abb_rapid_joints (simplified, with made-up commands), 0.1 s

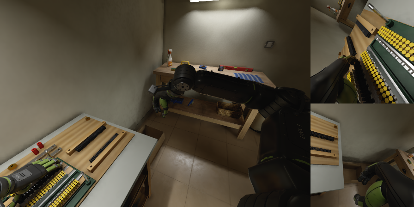R joints 108 69 -91 119 75 -77 51, 467 -285 262, -1 0 -100, 100 0 -1, 30, tips 15 24 124, 24 69 125, 6 69 125, -10 40 66, -21 39 59. L joints 98 56 -123 103 60 -26 7, 534 247 55, 29 21 -93, -59 81 0, 96, tips 15 33 109, 21 -127 110, 4 -128 111, -13 -128 107, -30 -123 86. Torso joints 451. Base. Camera 101 -45 591, 73 -42 -54, -50 -87 0
T_ROB_R: MoveAbsJ [107.8,69.3,-90.7,118.8,75.0,-77.3,51.2], v10, fine, tool0;
T_ROB_R: g_MoveTo 29.9;
T_ROB_R: Set_thumb [15.0,24.1,124.2];
T_ROB_R: Set_index [23.8,68.9,125.0];
T_ROB_R: Set_middle [6.4,69.2,125.4];
T_ROB_R: Set_ring [-9.6,40.2,66.3];
T_ROB_R: Set_little [-21.3,38.8,59.2];
T_ROB_L: MoveAbsJ [98.1,56.1,-123.0,103.3,60.3,-25.8,6.6], v10, fine, tool0;
T_ROB_L: g_MoveTo 96.0;
T_ROB_L: Set_thumb [15.2,33.4,108.6];
T_ROB_L: Set_index [21.1,-127.0,109.6];
T_ROB_L: Set_middle [4.2,-127.6,110.7];
T_ROB_L: Set_ring [-12.7,-128.2,106.8];
T_ROB_L: Set_little [-29.9,-122.6,86.5];
Set_torso [450.8];
Set_base [0.0,0.0,0.0];

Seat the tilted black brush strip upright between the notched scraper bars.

T_ROB_R: g_MoveTo 30.1;
T_ROB_R: Set_thumb [15.5,24.6,124.1];
T_ROB_R: Set_index [23.7,69.0,125.0];
T_ROB_R: Set_middle [6.4,69.3,125.3];
T_ROB_R: Set_ring [-9.7,40.2,66.5];
T_ROB_R: Set_little [-21.1,38.7,59.2];
T_ROB_L: MoveAbsJ [98.1,56.2,-123.0,103.4,60.3,-25.8,6.6], v10, fine, tool0;
T_ROB_L: Set_thumb [14.6,33.0,108.9];
T_ROB_L: Set_index [21.2,-127.0,109.7];
T_ROB_L: Set_ring [-12.7,-128.1,106.9];
T_ROB_L: Set_little [-29.8,-122.7,86.4];
Set_base [0.1,-0.2,0.0];
